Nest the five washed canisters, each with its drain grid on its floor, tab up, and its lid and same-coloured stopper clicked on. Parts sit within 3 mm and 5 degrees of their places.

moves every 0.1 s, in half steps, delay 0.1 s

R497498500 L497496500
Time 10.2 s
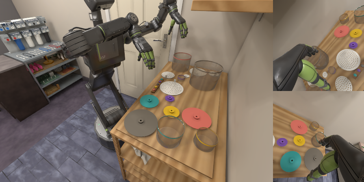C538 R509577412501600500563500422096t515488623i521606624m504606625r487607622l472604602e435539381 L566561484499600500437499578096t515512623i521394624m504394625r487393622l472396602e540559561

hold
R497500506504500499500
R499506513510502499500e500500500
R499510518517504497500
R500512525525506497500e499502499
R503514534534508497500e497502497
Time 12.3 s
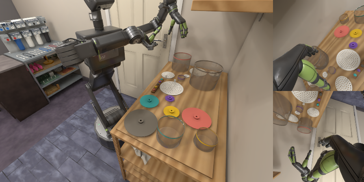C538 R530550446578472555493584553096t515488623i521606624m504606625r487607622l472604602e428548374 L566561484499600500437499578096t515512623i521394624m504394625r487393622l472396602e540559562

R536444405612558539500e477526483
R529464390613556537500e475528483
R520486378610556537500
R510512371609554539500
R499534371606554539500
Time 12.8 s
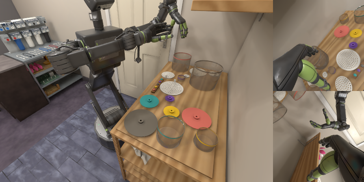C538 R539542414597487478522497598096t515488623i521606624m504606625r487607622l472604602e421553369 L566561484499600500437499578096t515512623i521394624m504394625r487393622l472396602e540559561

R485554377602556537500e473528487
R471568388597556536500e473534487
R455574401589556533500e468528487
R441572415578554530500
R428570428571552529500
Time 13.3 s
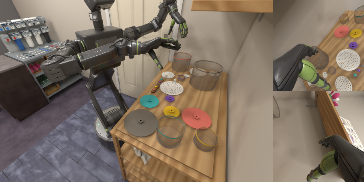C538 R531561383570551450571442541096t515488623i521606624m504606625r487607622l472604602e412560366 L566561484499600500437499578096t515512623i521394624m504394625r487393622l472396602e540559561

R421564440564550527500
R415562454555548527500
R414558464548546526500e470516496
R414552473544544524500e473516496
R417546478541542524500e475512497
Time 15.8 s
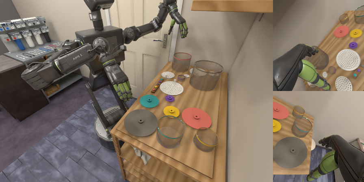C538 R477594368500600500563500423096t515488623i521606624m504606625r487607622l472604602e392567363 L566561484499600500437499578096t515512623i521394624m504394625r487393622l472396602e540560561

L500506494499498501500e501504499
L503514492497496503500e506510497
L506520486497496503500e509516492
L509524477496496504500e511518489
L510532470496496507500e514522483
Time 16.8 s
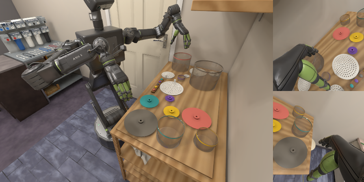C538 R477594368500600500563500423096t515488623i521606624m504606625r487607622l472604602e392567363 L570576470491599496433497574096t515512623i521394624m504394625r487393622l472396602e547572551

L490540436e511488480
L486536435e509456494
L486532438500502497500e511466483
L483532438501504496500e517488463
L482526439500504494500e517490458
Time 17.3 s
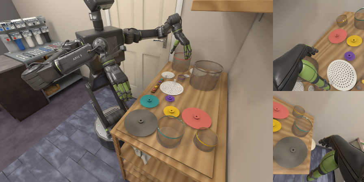C538 R477594368500600500563500423096t515488623i521606624m504606625r487607622l472604602e392567363 L567587453491600497434496575096t515512623i521394624m504394625r487393622l472396602e552571543

L482524445501504493500e516488462
L482518456503504492500e513486465
L483512463501504493500e510488470
L485510470501502493500e510490476
L489508477501502493500e507492479
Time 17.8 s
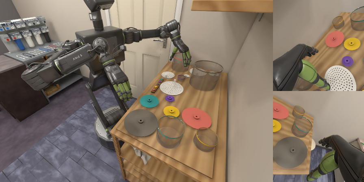C538 R477594368500600500563500423096t515488623i521606624m504606625r487607622l472604602e392567363 L563593440497600499436499577096t515512623i521394624m504394625r487393622l472396602e555568533

L492504486e504494484
L494500491e503496492
Le501498496
hold
hold
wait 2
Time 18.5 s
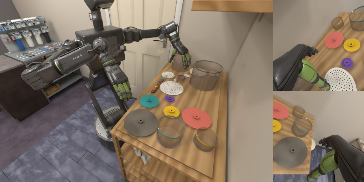C538 R477594368500600500563500423096t515488623i521606624m504606625r487607622l472604602e392567363 L562594437500600500437500578096t515512623i521394624m504394625r487393622l472396602e556567530

L496496501
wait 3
Lm500501500
Li498500500m500515500r500508501l500501501
Li496500500m500547485r500538496l502520507
Li495500500m501555465r502563471l505552498
Lm502541453r502553450l507562471
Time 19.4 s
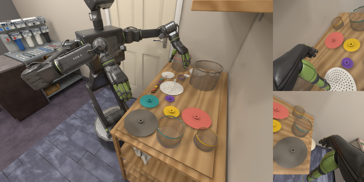C538 R477594368500600500563500423096t515488623i521606624m504606625r487607622l472604602e392567363 L562594437500600500437500578092t515512623i519394624m504415623r487407623l472401605e556567530

Li498500500m502517465r502526452l505540452
Lr501504474l502513464
Ll500500483
Lm500500498r500499497
L500504506501504499500t500489501i500511501m500500499r500500498l500499497
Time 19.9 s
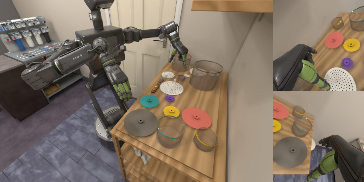C538 R477594368500600500563500423096t515488623i521606624m504606625r487607622l472604602e392567363 L562594437500600500437500578072t515512623i515395624m506456575r490460568l478462563e556567530

L503514514503508500500
L503520520501512501500t500486501i500513501
L504522521501514501500t500488500i500513500
L507524521501516501500t500487500i500513500l501500500
L508528525503522503500t500487500i500512500
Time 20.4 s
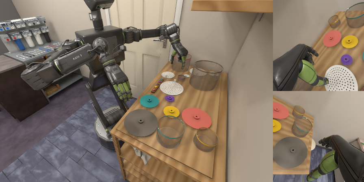C538 R477594368500600500563500423096t515488623i521606624m504606625r487607622l472604602e392567363 L563598441499600501443498582048t515497625i515411625m506456574r490460566l478461560e555568535

L510532527504526501500t500488500i500512500
L508534528506528503500t500490500i500512500
L508534528506530503500t500491500i500512500
L508532528504532501500t500491500i500505500
L507532527506532500500t500492500i500505500
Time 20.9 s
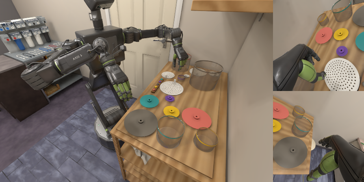C538 R477594368500600500563500423096t515488623i521606624m504606625r487607622l472604602e392567363 L566607448497600506465493593020t515479625i516431625m506456574r490460566l479461560e552569543

L508532525507530501500t500494498i500508498l500500499
L508530525507530501500t502476492i504528490m500500498r500500498l500500498
L506530525506532500500t501491498i501509498m500500499r500500499l500500499
L506530525507532499500t502478492i503518492m500500498r500499498l500500498
L506530525507532499500t499510503i498486504m500500501r500500501l500500501
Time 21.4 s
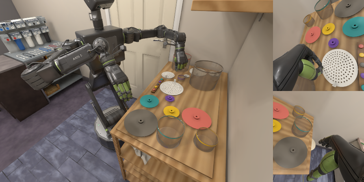C538 R477594368500600500563500423096t515488623i521606624m504606625r487607622l472604602e392567363 L569616455499599512493488599000t516461621i517450621m506456573r490460565l479461558e550570546

L506532525507532499500t499511503
L507532527507530499500m500500502
L507532527507530499500r500500501
L508532528504530499500
L508534528504530499500
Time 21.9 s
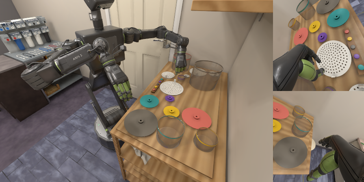C538 R477594368500600500563500423096t515488623i521606624m504606625r487607622l472604602e392567363 L572625462504598518521482596009t515470624i516436625m506456574r490460566l478461559e550571546

L508534528506528497500
L506532525506524497500
L506526523504518499500
L504522521504514499500
L503522520503514497500
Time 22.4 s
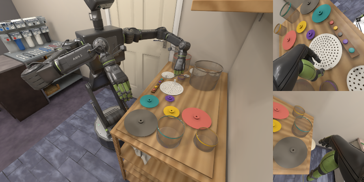C538 R477594368500600500563500423096t515488623i521606624m504606625r487607622l472604602e392567363 L575634469510597520542478588010t515471624i516436625m506456575r490460566l478461559e550573546

L503516514501510499500
L500506508
hold
hold
hold
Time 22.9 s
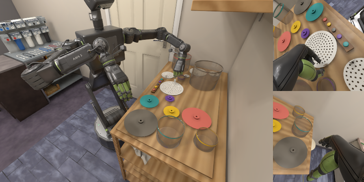C538 R477594368500600500563500423096t515488623i521606624m504606625r487607622l472604602e392567363 L576638473512597521548476584010t515471624i516436625m506456575r490460566l478461559e550573546

hold
hold
L499496499
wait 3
L494516497
L493534493
L494544494501502499500
L496542499
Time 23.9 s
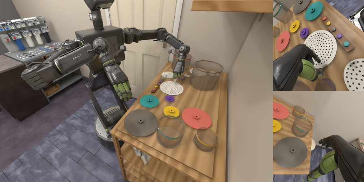C538 R477594368500600500563500423096t515488623i521606624m504606625r487607622l472604602e392567363 L575642472512597521548476584010t515471624i516436625m506456575r490460566l478461559e550575545

L497532500
L497520500
L497508500
hold
hold
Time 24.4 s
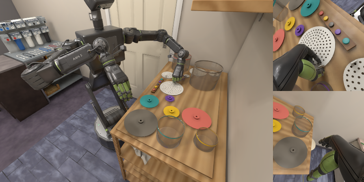C538 R477594368500600500563500423096t515488623i521606624m504606625r487607622l472604602e392567363 L575650471512597521549475584010t515471624i516436625m506456575r490460566l478461559e551577544

hold
L497498500
L497502500
L497504500
L497496500
L499496501i499498501
hold
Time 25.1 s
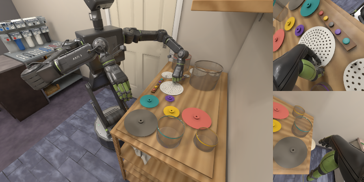C538 R477594368500600500563500422096t515488623i521606624m504606625r487607622l472604602e392567363 L575650471512597521549476584009t515471624i516437625m506456575r490460566l478461559e551577544

hold
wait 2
L497492503t500497500i500503500
L497486503t500496500i501505500
Lt500496500i501506500
Lt500496500i501505500
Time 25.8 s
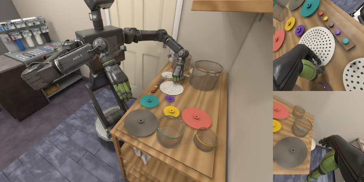C538 R477594368500600500563500423096t515488623i521606624m504606625r487607622l472604602e392567363 L575649472513597521549475584006t515469624i515438626m506456574r490460566l478461559e550577544

L497496500t500496500i500505500
Li500505500
Lt500496500i501506500
Lt500496500
Lt500498499i501504498
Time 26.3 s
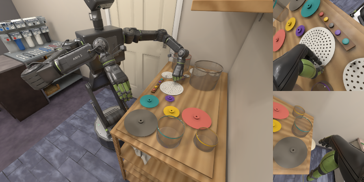C538 R477594368500600500563500423096t515488623i521606624m504606625r487607622l472604602e392567363 L575648472512597521549475584000t515464624i516446626m506456574r490460566l478461559e550576544

Lt501490496i502511495m500500498r500500498l501500498
Lt502482492i503519491m500500497r500500497
Lt502479491i503520490m500500497r500500497l501500497
Lm500500497r500500497
Lm500500497r500500497l501500498
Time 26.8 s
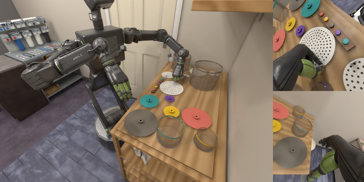C538 R477594368500600500563500423096t515488623i521606624m504606625r487607622l472604602e392567363 L575648472512597521549476584000t516462623i518449625m506456572r490460564l479461557e550576544

Lm500500497r500500497l500500498
Lm500500497r500500497l500500498
hold
L496494501m500500497r500499497l500499498
L496476501
